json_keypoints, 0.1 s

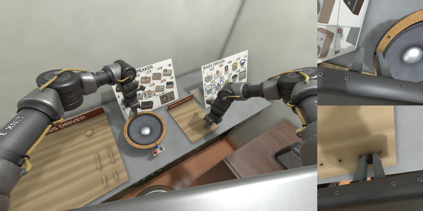R 485 -389 30, 0 0 -100, 37 -93 0, 14. L 589 64 128, 0 0 -100, -91 -42 0, 26. Base. Camera 123 -11 761, 61 -9 -79, -15 -99 0
{"right": {"points": [485.1, -388.9, 150.3, 479.1, -373.0, 30.3, 491.5, -404.4, 30.2]}, "left": {"points": [588.9, 63.5, 247.7, 568.0, 53.9, 127.7, 609.8, 73.3, 127.7]}, "base": [0.0, 0.0, 0.000]}

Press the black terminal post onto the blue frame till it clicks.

{"right": {"points": [483.5, -386.0, 168.0, 480.2, -376.3, 48.0, 487.6, -394.9, 48.0]}, "left": {"points": [589.4, 63.4, 244.8, 568.9, 53.8, 124.8, 610.6, 73.2, 124.9]}}
